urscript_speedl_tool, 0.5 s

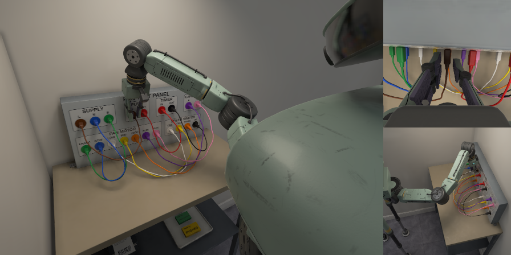R -203 321 711, -17 95 25, 82 0 57, 22. Base. Camera 529, 3 46 89, 100 -7 0

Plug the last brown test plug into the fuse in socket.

speedl(in_tool([-0.082, 0.017, -0.087, 0.00, 0.06, 0.02]), a=5)
rq_move(208)
set_base([0.000, 0.000, 0.000])
